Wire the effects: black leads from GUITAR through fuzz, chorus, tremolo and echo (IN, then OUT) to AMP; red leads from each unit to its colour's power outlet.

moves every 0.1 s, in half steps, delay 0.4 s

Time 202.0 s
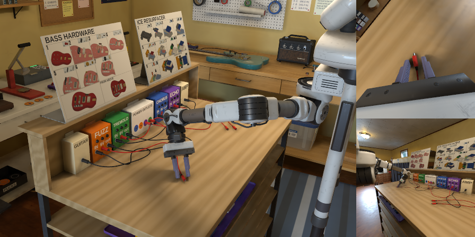C523 R510686544519579441404501470030e562605523

hold
hold
hold
hold
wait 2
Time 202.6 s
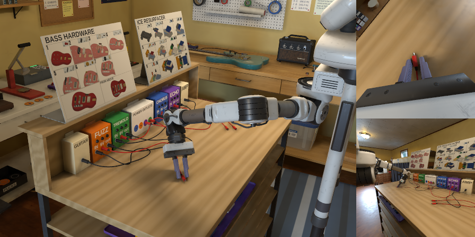C523 R510686543518579441404500470013e562606523

hold
R500486500
R500466500502502501500
R496434509502510501500
R491416522500520500500
R479434546498540499500
R469466567498558499500
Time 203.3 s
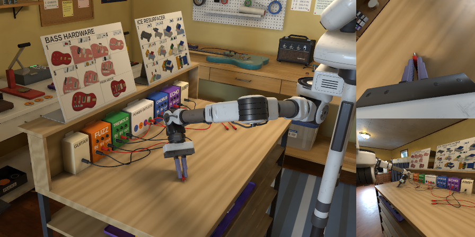C523 R510685544519579441404500471010e562605523

R465486576500566500500
R466494579502568501500
R466498579501568503500
R465498581499566502500e491502511
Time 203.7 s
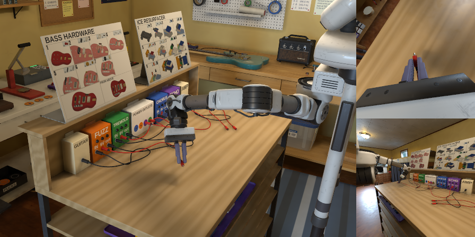C523 R508671548509579439401500486010e564596524

R467498582500566500500e489526500
R466498583502566501500e491528494
R468498584502568501500
R470498585500568500500
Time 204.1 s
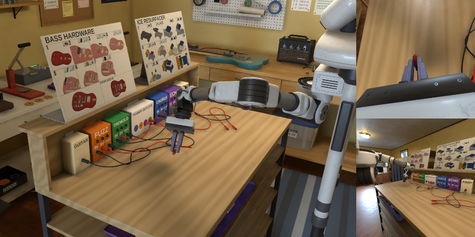C523 R500669565478579443406500535010e562593529

R472498586500566500500
R472498586502566501500
R474498586502568501500
R474496586502568501500
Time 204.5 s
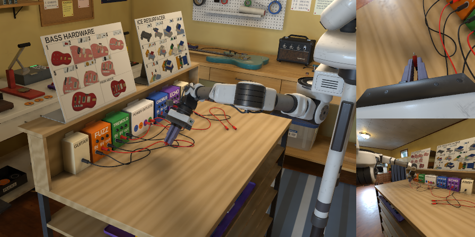C523 R493668583454579460434500575010e560596529

R476496587502566501500
R476498587502566501500
R478498586502568501500e489514511
R477504583502564501500
